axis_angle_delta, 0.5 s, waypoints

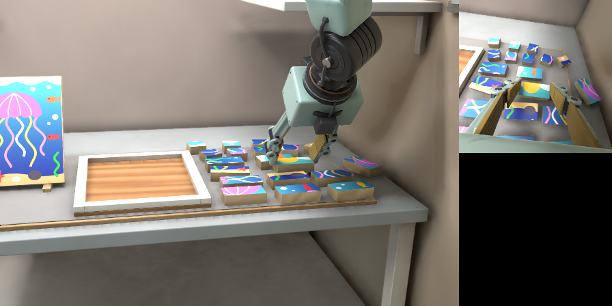R 765 -618 803, 67 -1 -74, -2 -100 0, 79. Base. Camera -298 -250 1164, 93 -20 -31, -20 -98 2

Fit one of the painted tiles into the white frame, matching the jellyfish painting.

position: 1.6 8.2 4.2; rotation: 0.88 0.15 -0.44 0.1; gripper: 6.9
base: 0.0 0.0 0.0
